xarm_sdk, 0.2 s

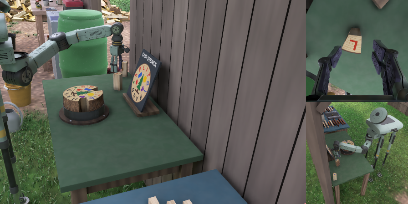R 799 76 151, -1 0 -100, -77 -63 1, 63. Base. Camera 232 -1570 775, 40 80 -44, 90 -43 4
arm.set_servo_cartesian([799.2, 76.4, 150.7, 179.4, 0.2, -50.8])
arm.set_gripper_position(449)
base.move(0.0, 0.0, 0.0)

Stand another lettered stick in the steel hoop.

arm.set_servo_cartesian([807.7, 86.3, 144.7, 179.9, 0.2, -51.1])
base.move(-0.1, 0.0, 0.0)
